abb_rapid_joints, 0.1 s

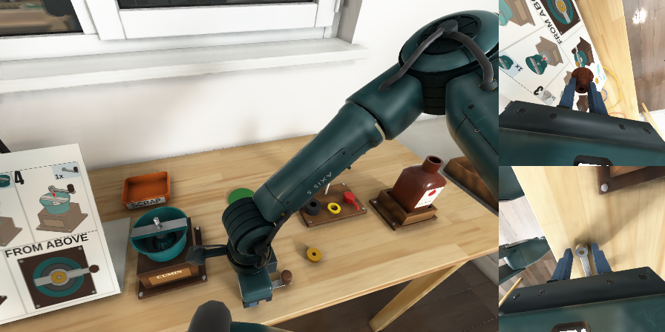R joints 106 10 -128 121 -93 52 9, 300 -37 18, -1 0 -100, 99 12 -1, 36. L joints 118 91 -94 125 -91 110 -92, 327 432 251, 13 21 -97, -84 54 0, 23. Torso joints 384. Base. Head -8 41. Camera 113 -11 500, 75 -10 -66, -14 -99 0
T_ROB_R: MoveAbsJ [106.2,10.0,-128.3,120.8,-92.8,51.7,9.0], vmax, fine, tool0;
T_ROB_R: g_MoveTo 35.7;
T_ROB_L: MoveAbsJ [118.1,91.3,-93.7,125.1,-91.0,110.3,-91.6], vmax, fine, tool0;
T_ROB_L: g_MoveTo 23.0;
Set_torso [384.2];
Set_base [0.0,0.0,0.0];
Set_head [-7.9,41.0];

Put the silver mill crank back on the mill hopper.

T_ROB_R: MoveAbsJ [105.8,9.8,-128.6,120.5,-93.3,51.5,8.8], vmax, fine, tool0;
T_ROB_L: MoveAbsJ [118.2,91.2,-93.6,125.1,-90.9,110.4,-91.6], vmax, fine, tool0;
T_ROB_L: g_MoveTo 0.0;
Set_base [-0.1,-0.1,0.0];
